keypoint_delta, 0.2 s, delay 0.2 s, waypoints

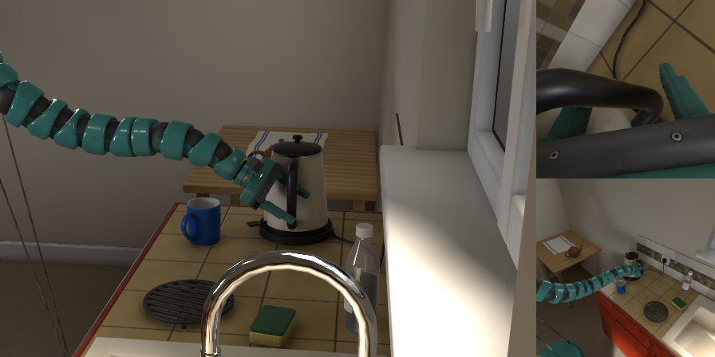R 68 622 1650, 84 53 -13, -44 52 -74, 67. Camera 736, 0 32 95, 100 0 0

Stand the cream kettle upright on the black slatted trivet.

R500500499497504496502498505
